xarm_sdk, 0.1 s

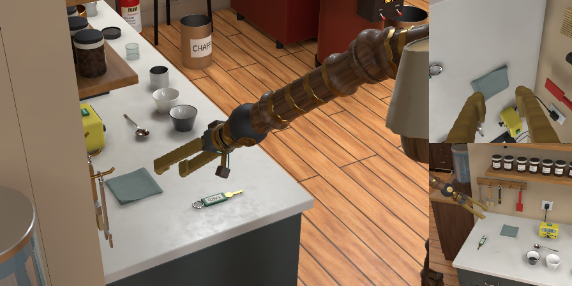R 705 325 1088, 67 31 -67, 1 90 43, 52. Camera -681 920 2160, 74 -38 -55, -47 -88 -2
arm.set_servo_cartesian([705.4, 324.5, 1088.3, 147.5, 37.0, 158.2])
arm.set_gripper_position(313)

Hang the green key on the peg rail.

arm.set_servo_cartesian([709.2, 309.1, 1083.7, 147.9, 30.5, 150.5])
